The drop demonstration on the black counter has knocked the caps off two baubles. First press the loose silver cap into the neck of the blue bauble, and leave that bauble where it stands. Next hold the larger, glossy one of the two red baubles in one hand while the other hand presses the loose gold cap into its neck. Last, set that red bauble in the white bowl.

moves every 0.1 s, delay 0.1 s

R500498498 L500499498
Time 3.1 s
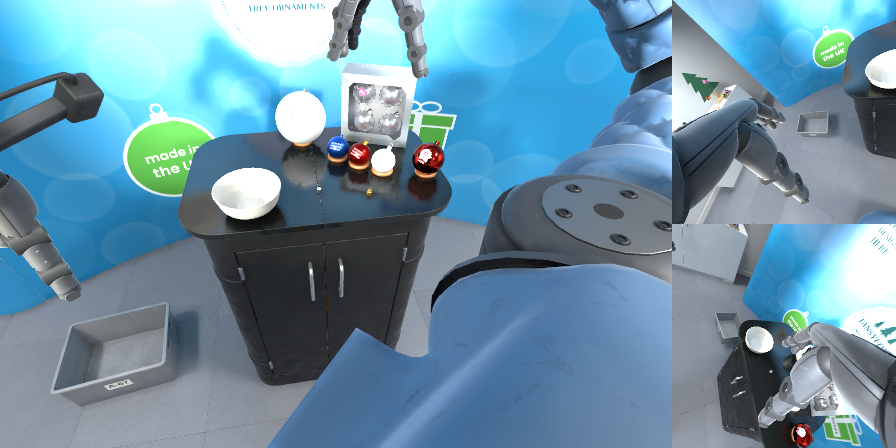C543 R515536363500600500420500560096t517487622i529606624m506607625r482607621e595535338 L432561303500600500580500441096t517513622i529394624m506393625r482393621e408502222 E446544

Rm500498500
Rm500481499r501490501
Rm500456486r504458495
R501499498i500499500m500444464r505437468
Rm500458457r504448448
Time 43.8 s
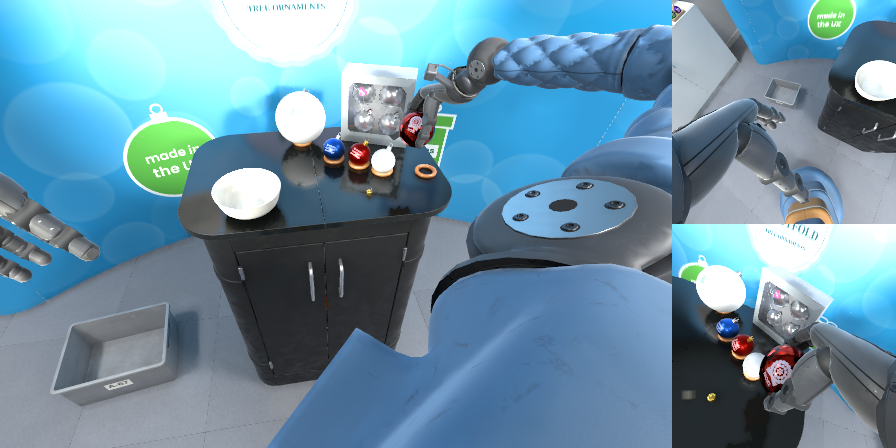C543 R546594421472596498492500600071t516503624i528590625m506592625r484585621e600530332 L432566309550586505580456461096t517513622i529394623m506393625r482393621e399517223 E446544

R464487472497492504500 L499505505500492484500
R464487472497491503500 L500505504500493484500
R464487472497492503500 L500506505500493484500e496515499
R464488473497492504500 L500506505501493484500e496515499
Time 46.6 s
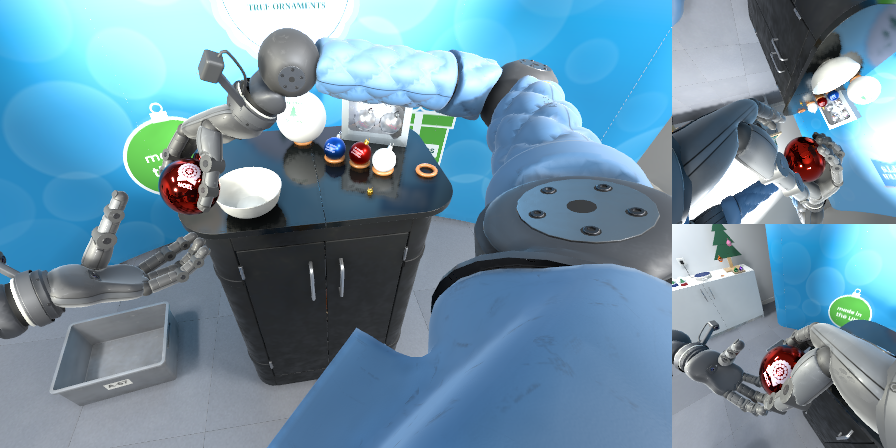C544 R446575341466579449426511567071t516503624i528590625m506592625r484585621e558549357 L437583331557453567451415481096t517513622i529394623m506393625r482393621e400582216 E446544

hold
hold
hold
hold
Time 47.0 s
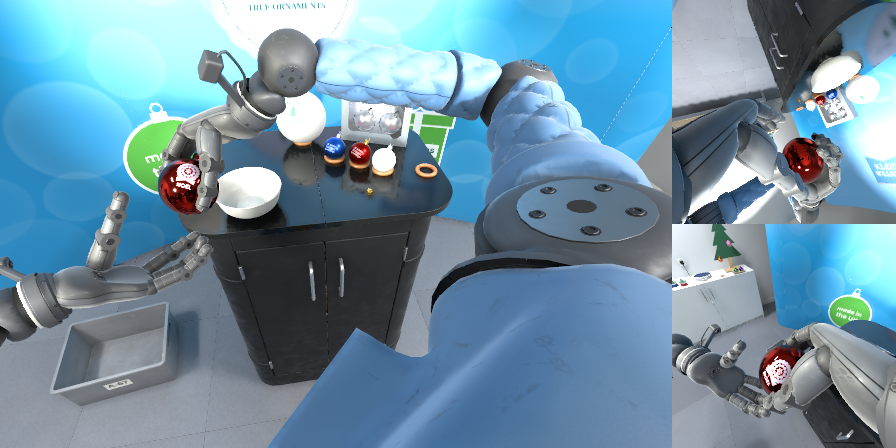C544 R446576342466579449426511567071t518503624i528590625m506591625r484585621e558549357 L437583332555451567449416481096t517513622i529394623m506393625r482393621e401583216 E446544

hold
R501499499 L501497497
hold
L501498498
R501498498
Rt500517500m500494499
hold
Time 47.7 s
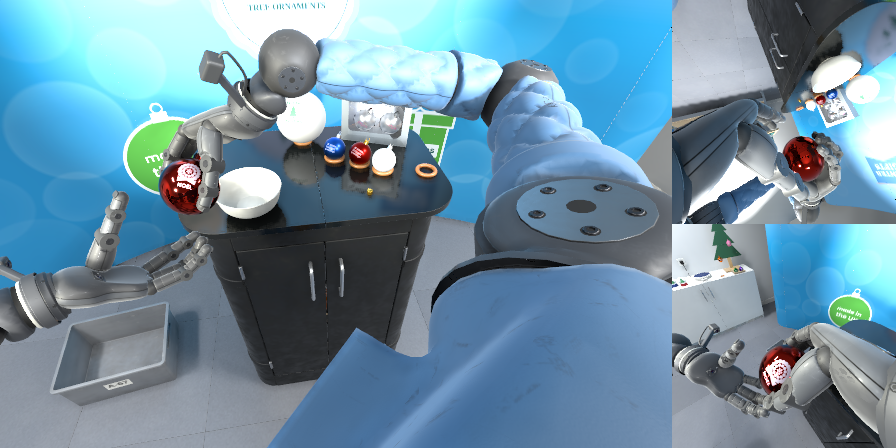C544 R446576342466579449426511567071t518503624i528590625m506591625r484585621e558549357 L437583332555451567450416481096t517513622i529394623m506393625r482393621e400583215 E446544

L506494504
L513487513
L518483520
L520482521
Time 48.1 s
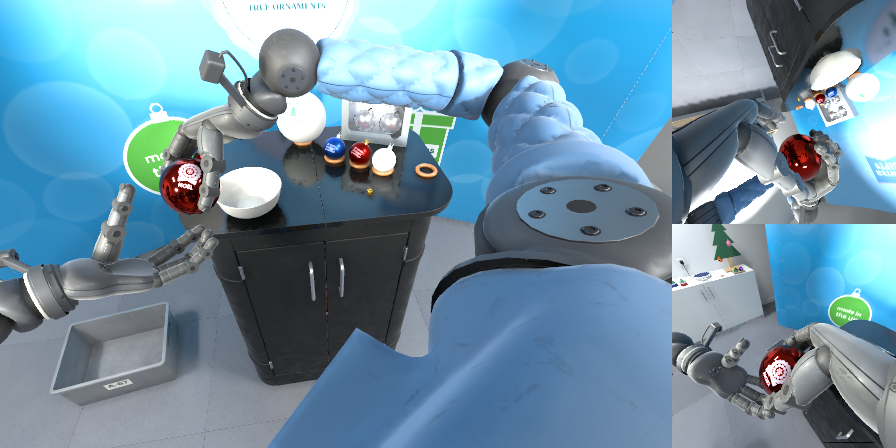C543 R451574344466579449427511567071t516503624i528590625m506591624r484585621e563548358 L445579337556451567449416481096t517513622i529394623m506393625r482393621e405580222 E446544

L516485517
L511489511
L506493505
hold
